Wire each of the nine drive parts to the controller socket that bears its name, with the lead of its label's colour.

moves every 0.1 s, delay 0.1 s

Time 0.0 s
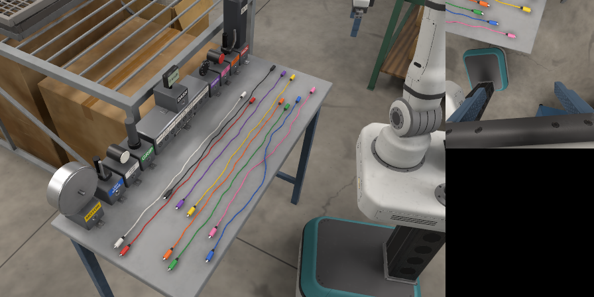C548 R615705578500600500519500598110e635613494

hold
B500500503
B500500511
B500500523
R499500500 B500500539
B500500554
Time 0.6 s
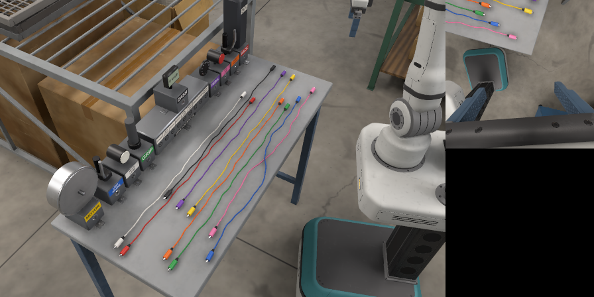C548 R613705577500600500517500599110e634613494

R499500499 B500500568
B500500582
R499500499 B500500593
B499500603
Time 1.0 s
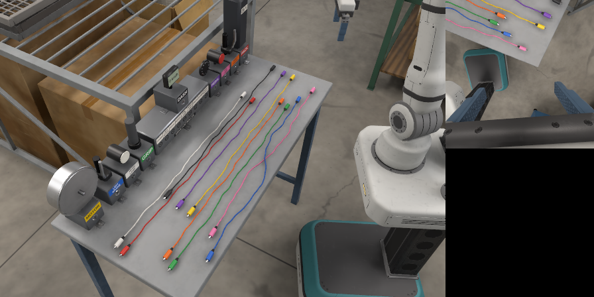C548 R599705571500600500504500600110e631613491

B500500610
R499500499500499500500 B500500615
B500500621
B500500623
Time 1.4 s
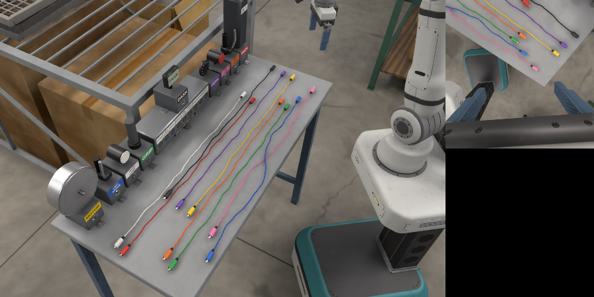C548 R579705557500600499482501598110e627613486

B500500623
B500500620
B500499613
B500500603
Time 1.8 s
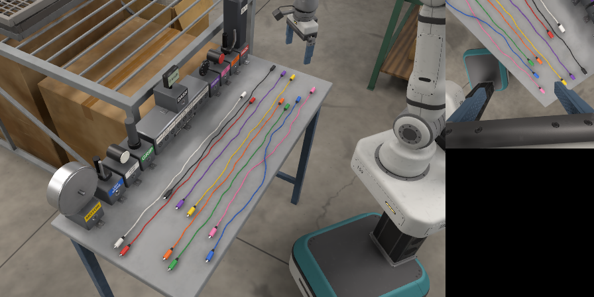C548 R561705536500600500459500591110e624613479

B501500592
B500500582
R500500501 B500500569
B500500553
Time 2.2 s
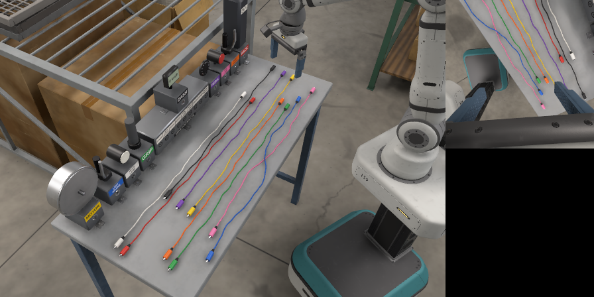C548 R550705519500600500444500583110e623613474

R500500501500501500500 B500500536
R500500501 B502500522
B510500513
R500500500 B522500509
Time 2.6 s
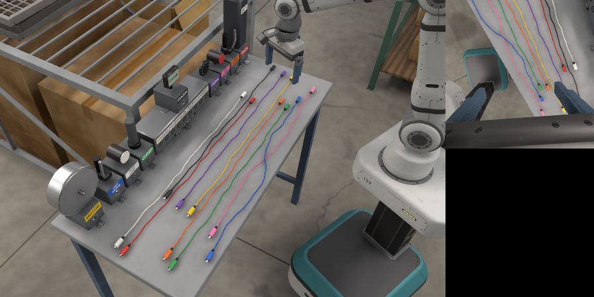C548 R547705512500600500439501579110e622613471

R498500498 B534500506
B542500505
B547500505
B549500505
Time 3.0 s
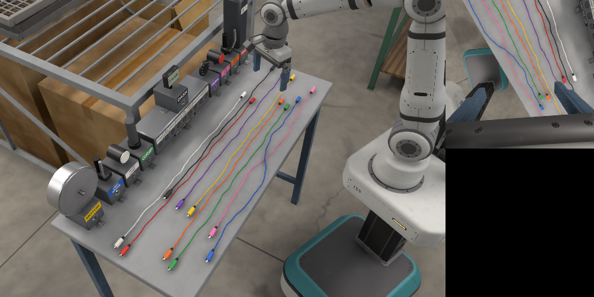C548 R535705503500600500439501579110e613613463

B548500505
B543501505
B536501505
B525501504
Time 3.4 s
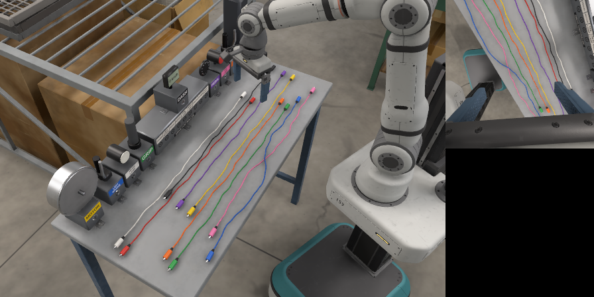C548 R520705491501600500438501579110e598613451

B513501501
B504501494
B500501480
R500500500 B500501459
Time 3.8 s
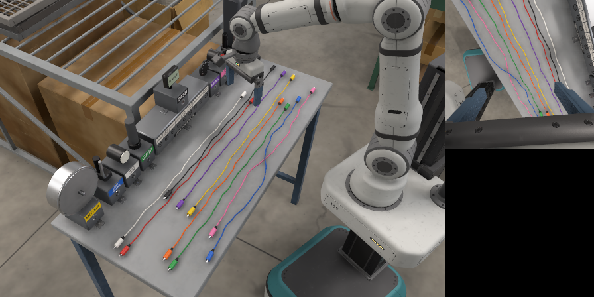C548 R517705488500600500438501579110e592613447

R500500501 B500501437
B500501418
R501500501 B499501408
B500501404
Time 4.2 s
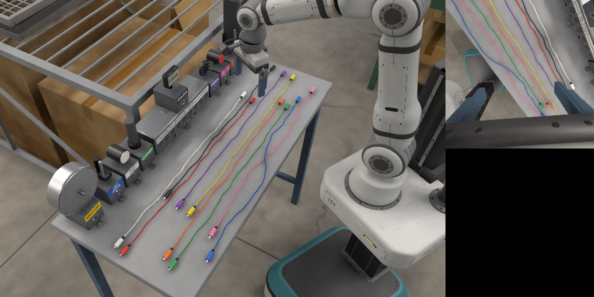C548 R523705501500600500448500585110e593613450

B500501408
B501501418
B501501433
B501501454
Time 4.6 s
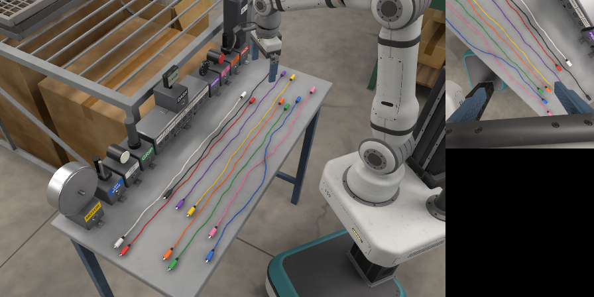C548 R534705518500600499464501593110e594613456

hold
R500500499
R499500499
R499500499
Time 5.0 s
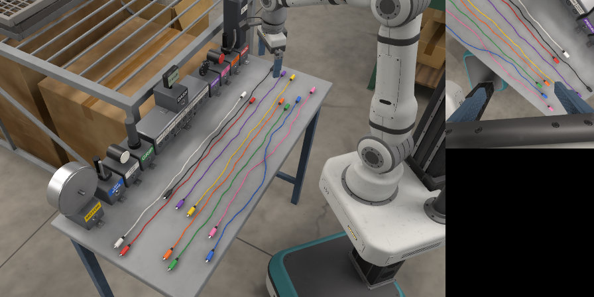C548 R538705522500600499469501595110e595613458

hold
hold
hold
hold
B500500500
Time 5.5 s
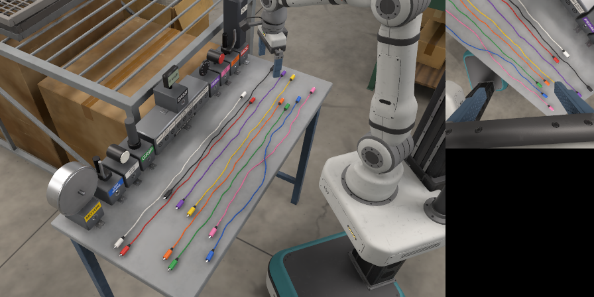C548 R538705522500600500469501595110e595613458

R500503500e500503500
R500509500e500509500
R500517500e500517500
R500524500e499522501
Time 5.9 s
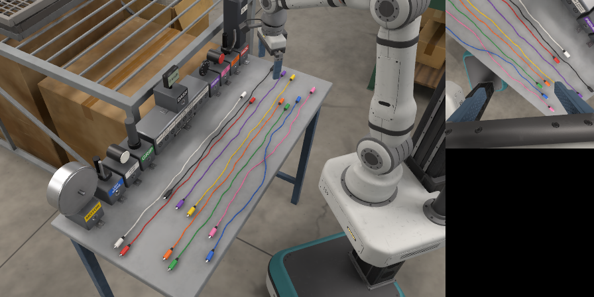C548 R538707522500600500469500595110e595614458

R500528500e499523501
R500525500e499522501
R500522500e500521500
R500521500e500521500
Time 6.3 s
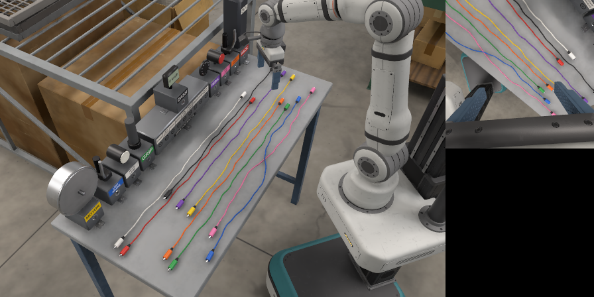C548 R538718522500600499469501595110e594623459

R500521500e500521500
R500521500e500521500
R500520500e501521499
R500520500e501522499
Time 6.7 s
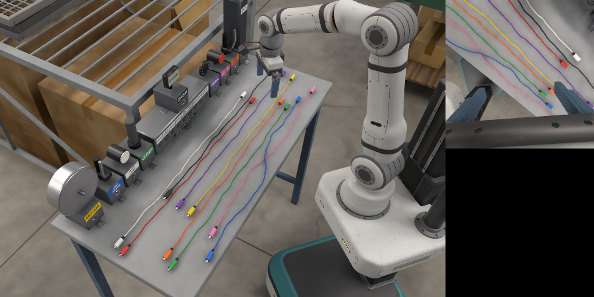C548 R538727522500600499469501595110e594632459

R500518500e501522499
R500512500e502518498
hold
hold
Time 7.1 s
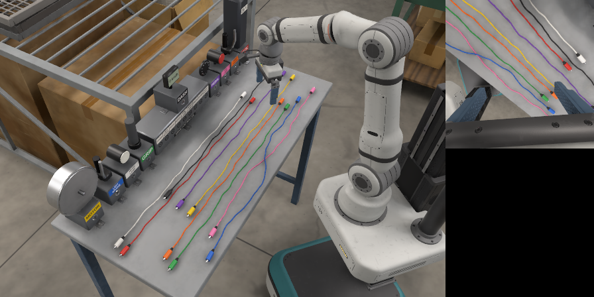C548 R538733522500600500469500595110e595641458

hold
hold
hold
R495500499500502501460
R489499498499505503460
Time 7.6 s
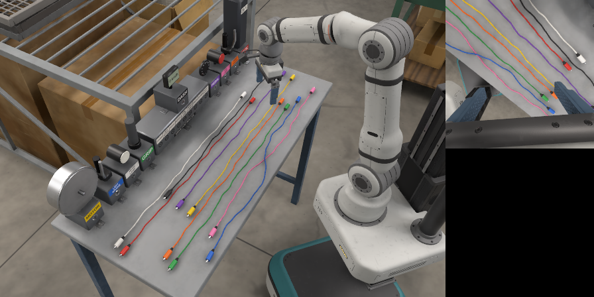C548 R538733522500600500469500595110e595641458

R481497496499509505460
R475496495499513506460
R469496494499515507460
R467496494499515508460
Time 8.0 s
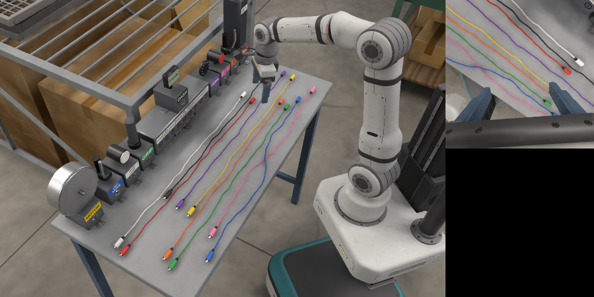C548 R531732521494600499480500598089e594641459

R467495495499516509460
R467495494500516509460
R467495495500516509460
R466495495501515509500
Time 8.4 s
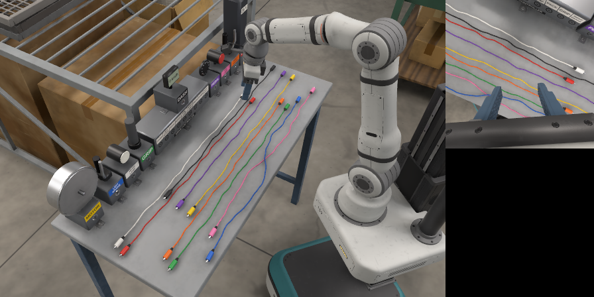C548 R518730519483599500502500600053e591642459

R467495496501516509500
R467495495502516508500
R468495495502516508500
R468494496503515508500
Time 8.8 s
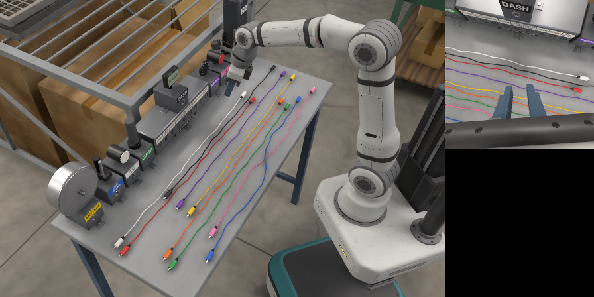C548 R504728517472596507525500597022e589642458

R470494496503514508500
R472495496503513507500
R479497497502511506500
R486498499502507504500
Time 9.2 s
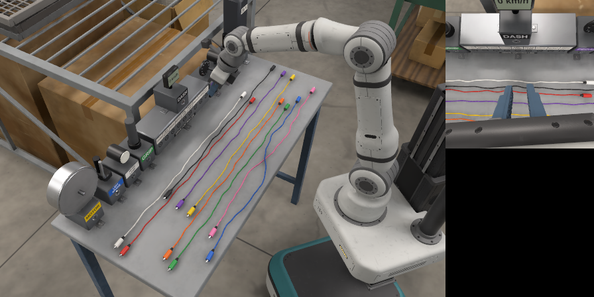C548 R492726515465592517544500590022e586643457

R493498500501503502500
R498499500
hold
hold
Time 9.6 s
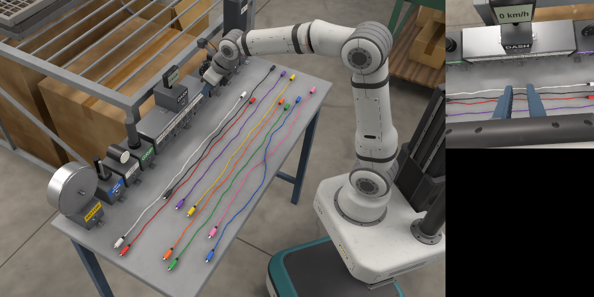C548 R488725515463591521550500587022e584643457

R496502492500499500500
R492504481500497500500
R485508467500494500500
R480510457500493500500
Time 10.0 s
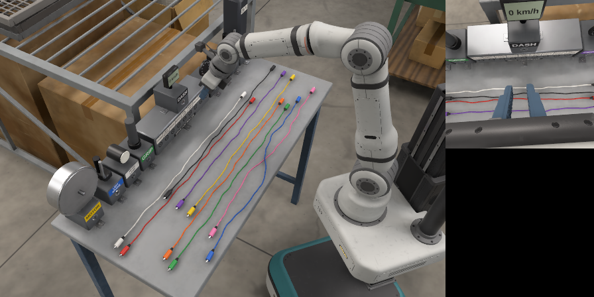C548 R486726510463591520547500588022e584643456

R477513451500492500500
R476513448500491500500
R476512447500490500500
R476512447499490500500
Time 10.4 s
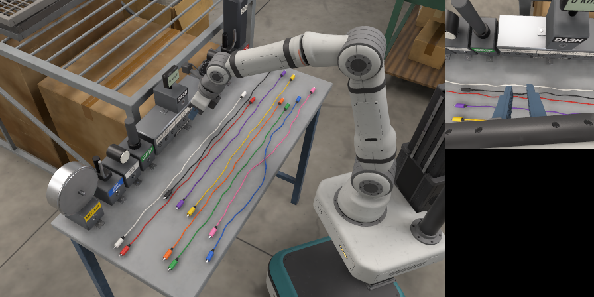C548 R477731490461591516537499593022e581643452

R475513448499490500500
R475514449500488500500
R474515449500486500500
R473515450499484500500
